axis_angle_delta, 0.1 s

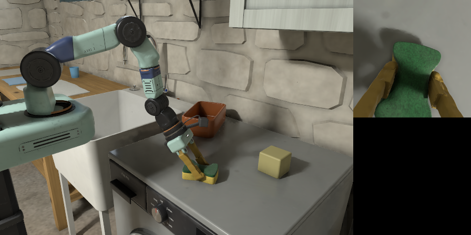R 369 -223 25, 28 -50 -82, -87 -49 0, 41. Camera -143 -687 447, 63 69 -36, 74 -67 -1

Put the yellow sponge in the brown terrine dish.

position: -3.1 0.4 -0.1; rotation: 0.11 0.46 -0.88 0.2; gripper: 4.0
